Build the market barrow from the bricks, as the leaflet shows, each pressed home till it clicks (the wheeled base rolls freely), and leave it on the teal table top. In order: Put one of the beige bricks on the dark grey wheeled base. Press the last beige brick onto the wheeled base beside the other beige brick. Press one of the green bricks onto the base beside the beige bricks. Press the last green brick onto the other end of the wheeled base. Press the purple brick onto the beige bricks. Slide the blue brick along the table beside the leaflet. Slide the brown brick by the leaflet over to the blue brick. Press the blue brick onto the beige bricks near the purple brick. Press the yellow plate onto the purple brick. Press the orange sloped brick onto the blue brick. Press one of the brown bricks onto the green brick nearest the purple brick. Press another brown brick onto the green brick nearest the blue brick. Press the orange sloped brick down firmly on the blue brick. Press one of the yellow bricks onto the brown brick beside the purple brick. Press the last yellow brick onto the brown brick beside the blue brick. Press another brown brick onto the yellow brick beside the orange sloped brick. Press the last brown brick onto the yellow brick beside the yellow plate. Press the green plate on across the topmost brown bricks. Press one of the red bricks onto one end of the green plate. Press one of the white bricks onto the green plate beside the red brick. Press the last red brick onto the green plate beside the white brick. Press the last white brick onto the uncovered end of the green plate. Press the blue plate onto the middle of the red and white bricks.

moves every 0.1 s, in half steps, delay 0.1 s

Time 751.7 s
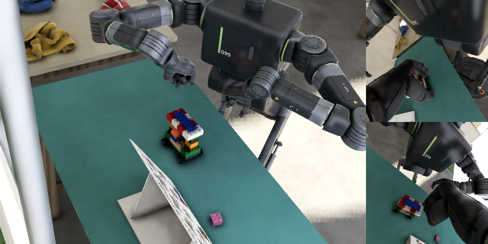C543 R521760562500600501584500554000t521544580i517547624m506544574r490540566l478539560e461737604 L571785566500600500556500417044t515483624i523424626m507423625r490460566l479460559e650747510

done
